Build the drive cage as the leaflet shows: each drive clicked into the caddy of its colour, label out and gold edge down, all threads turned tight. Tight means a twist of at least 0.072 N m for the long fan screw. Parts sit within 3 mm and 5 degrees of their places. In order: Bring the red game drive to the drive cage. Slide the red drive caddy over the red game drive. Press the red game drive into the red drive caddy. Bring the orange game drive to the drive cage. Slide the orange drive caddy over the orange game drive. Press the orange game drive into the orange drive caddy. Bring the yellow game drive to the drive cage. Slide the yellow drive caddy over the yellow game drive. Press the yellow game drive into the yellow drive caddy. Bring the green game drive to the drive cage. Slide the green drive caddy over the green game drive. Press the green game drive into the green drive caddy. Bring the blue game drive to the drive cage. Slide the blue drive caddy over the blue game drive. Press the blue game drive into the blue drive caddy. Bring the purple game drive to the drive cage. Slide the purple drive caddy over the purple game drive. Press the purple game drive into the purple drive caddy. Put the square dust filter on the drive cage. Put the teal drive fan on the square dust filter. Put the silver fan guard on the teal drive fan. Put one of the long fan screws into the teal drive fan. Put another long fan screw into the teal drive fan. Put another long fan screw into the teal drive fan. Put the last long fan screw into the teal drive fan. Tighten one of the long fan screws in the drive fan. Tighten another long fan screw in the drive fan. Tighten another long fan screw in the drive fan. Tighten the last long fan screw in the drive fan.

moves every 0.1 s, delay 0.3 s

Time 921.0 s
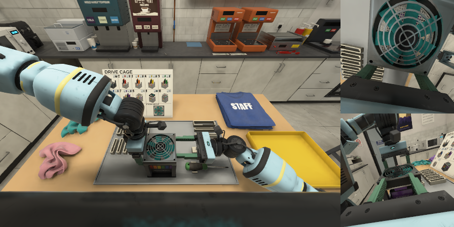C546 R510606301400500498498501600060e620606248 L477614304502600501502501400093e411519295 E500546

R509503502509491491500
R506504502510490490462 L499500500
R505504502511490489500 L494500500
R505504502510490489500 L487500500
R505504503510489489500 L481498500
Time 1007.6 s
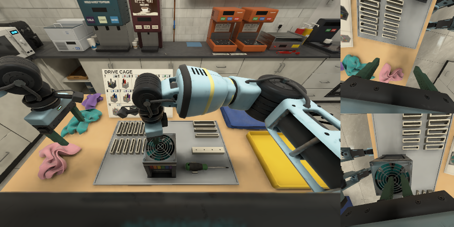C546 R488600307500600500460501591020e565548306 L416589309500600500500500400093e365530252 E500546

R491502510500447500500
R493503507500446500500
R495504505501445500500
R496504504501444500500
R497504503500444500500
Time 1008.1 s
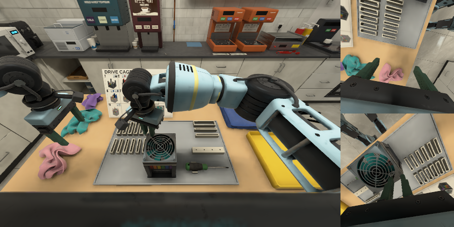C546 R482600313500600500401500515020e559548306 L416589309500600500500500400093e365530252 E500546

R498505502500445500500
R500506501500445500500
R500505500500444500500
R500504500501455500500
R500502500501478500500
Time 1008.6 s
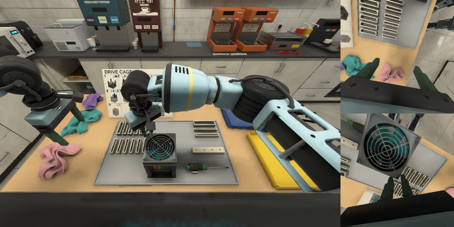C546 R481603315500600500439500421020e558549305 L416589309500600500500500400093e365530252 E500546

R500501500500494500500
R500500500
hold
hold
R500500500500524500480
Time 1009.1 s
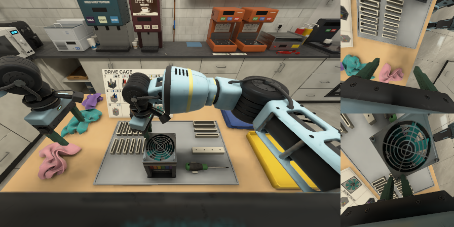C546 R481604315500600500476500403020e558549305 L416589309500600500500500400093e365530252 E500546

R500500500500548500500
R500500500500555500500
R500500500499555500500
R500500500499556500500
R500500500500556500500
R500500500500556500500
